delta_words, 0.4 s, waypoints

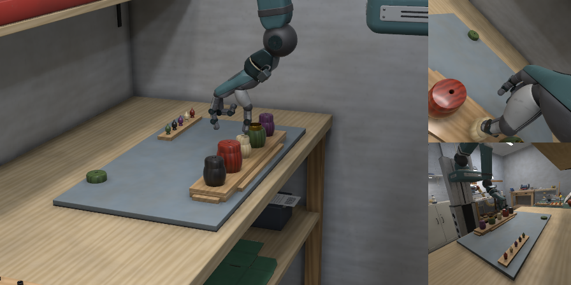R 29 507 1590, 0 100 0, -92 0 39, 37, tips 15 11 124, 15 83 126, 7 43 74. Base. Camera 623, -1 33 95, 100 2 0

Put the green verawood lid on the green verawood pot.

R left 155 down 19 near 36 ccw 10 open 1t500499500i500501500m500500499 B500500500
